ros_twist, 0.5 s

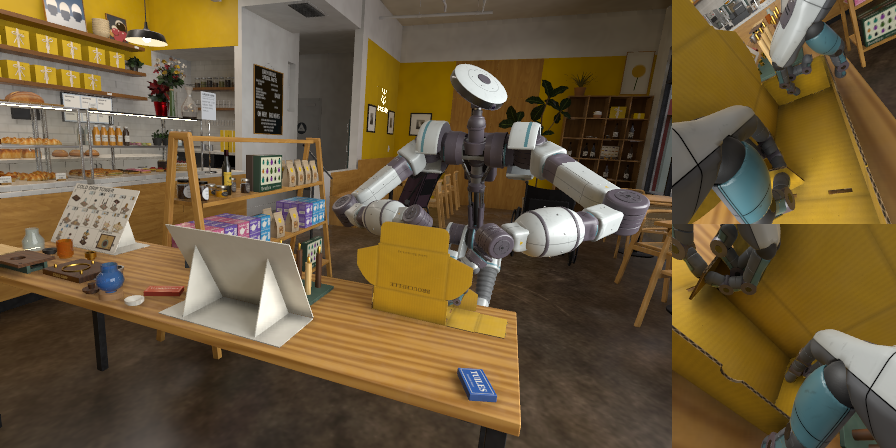R 660 -104 45, -1 -27 -96, 100 6 -3, 53, tips 22 8 153, 22 108 155, 8 55 95. L 715 94 43, -2 0 -100, -43 90 1, 0, tips 25 -48 133, 28 -67 134, 9 -57 78. Base. Camera 1881 376 530, -84 -49 -21, -51 86 4

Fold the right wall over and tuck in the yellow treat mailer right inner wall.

right_twist: {linear: {x: 0.001, y: 0.004, z: 0.005}, angular: {x: -0.01, y: -0.02, z: 0.02}}
right_gripper: {position: 0.053}
right_thumb: {thumb_x: 0.000, thumb_y: 0.000, thumb_z: 0.000}
right_index: {index_x: 0.000, index_y: 0.000, index_z: -0.002}
right_middle: {middle_x: 0.000, middle_y: -0.001, middle_z: -0.004}
left_twist: {linear: {x: -0.002, y: -0.005, z: 0.007}, angular: {x: 0.00, y: -0.01, z: -0.01}}
left_gripper: {position: 0.000}
left_thumb: {thumb_x: 0.000, thumb_y: 0.000, thumb_z: 0.000}
left_index: {index_x: 0.000, index_y: 0.000, index_z: 0.000}
left_middle: {middle_x: 0.000, middle_y: 0.000, middle_z: 0.000}
cmd_vel: {linear: {x: 0.000, y: 0.000}, angular: {z: 0.000}}
